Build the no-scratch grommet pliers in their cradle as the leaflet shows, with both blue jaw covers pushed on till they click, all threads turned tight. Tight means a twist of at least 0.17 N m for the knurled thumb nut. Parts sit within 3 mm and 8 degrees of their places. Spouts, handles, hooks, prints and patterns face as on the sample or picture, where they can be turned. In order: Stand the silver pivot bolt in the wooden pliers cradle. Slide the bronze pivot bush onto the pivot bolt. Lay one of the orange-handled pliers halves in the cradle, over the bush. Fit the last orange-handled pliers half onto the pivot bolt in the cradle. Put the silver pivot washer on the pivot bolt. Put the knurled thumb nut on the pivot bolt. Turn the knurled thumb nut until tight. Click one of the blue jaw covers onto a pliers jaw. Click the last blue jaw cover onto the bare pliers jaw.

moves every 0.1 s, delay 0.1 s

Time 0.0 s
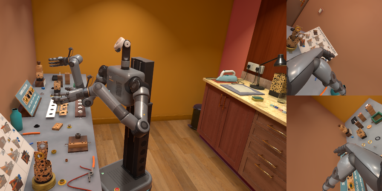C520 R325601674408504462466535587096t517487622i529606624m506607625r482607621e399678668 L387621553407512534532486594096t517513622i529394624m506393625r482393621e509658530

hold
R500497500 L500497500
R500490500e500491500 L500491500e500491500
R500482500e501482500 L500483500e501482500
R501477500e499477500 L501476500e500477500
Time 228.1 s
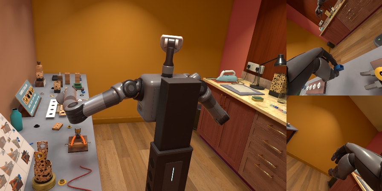C520 R600628680492582557489442581026t516525624i525568624m506568624r487540566e646649563 L411678588499596529418516444001t517465623i525441624m506455566r487458558e430621484

B455501489
B459501490
B463501491
B467501492
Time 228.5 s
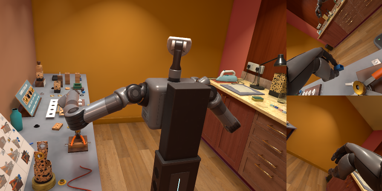C520 R611628660494582557492442581026t516525624i525568624m506568624r487540566e653649542 L420678574500596529416516447001t517465623i525441624m506455566r487458558e434621470

B471500494
B476500495
B481500495
B485500494
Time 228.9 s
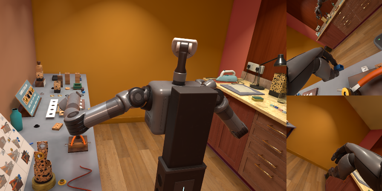C520 R617628648494582557493442581026t516525624i525568624m506568624r487540566e656649532 L424678565500596529416516449001t517465623i525441624m506455566r487458558e436621463

B489500496
B494500497
hold
hold
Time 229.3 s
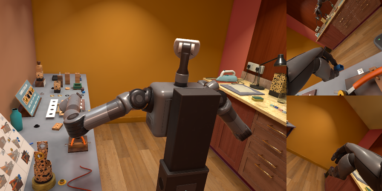C520 R620628642495582557494442581026t516525624i525568624m506568624r487540566e658649526 L426678562501596529415516450001t517465623i525441624m506455566r487458558e437621459

hold
hold
hold
hold
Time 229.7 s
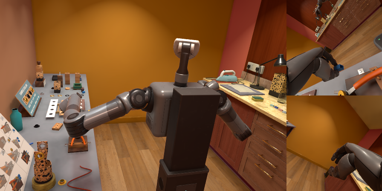C520 R620628643495582557494443582026t516525624i525568624m506568624r487540566e658649526 L426678563501596529415516450001t517465623i525441624m506455566r487458558e437621460

hold
hold
L495500507
L489500516500501500500
